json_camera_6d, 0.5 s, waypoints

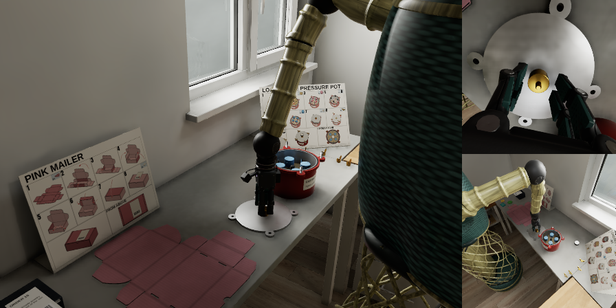R 114 176 1392, 0 90 44, -11 -44 89, 48. Base. Camera 810, 0 -90 -44
{"arm": {"position": [0.114, 0.176, 1.392], "rotation": [-0.994, 0.049, -0.097, -0.108, -0.437, 0.893], "gripper": 0.048}, "base": [0.000, 0.000, 0.000]}

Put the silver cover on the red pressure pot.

{"arm": {"position": [0.114, 0.190, 1.398], "rotation": [-0.994, 0.048, -0.098, -0.109, -0.438, 0.892], "gripper": 0.048}, "base": [0.000, 0.000, 0.000]}
